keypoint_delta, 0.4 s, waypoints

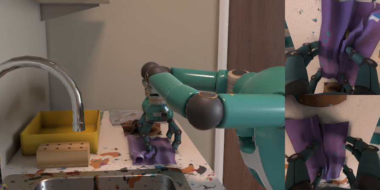R 51 383 1238, 9 100 1, 99 -9 12, 70, tips 0 -44 145, 12 43 146, -12 43 147. L 63 385 1128, 8 100 1, -99 8 -11, 70, tips 0 44 146, 12 -43 146, -12 -43 146. Base. Camera 412, 0 18 98, 100 1 0

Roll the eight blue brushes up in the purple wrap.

R499501500497501500506499501t500500500i500500500m500500500 L500501500495499500504499501t500500499i500500500m500499500 B500500500
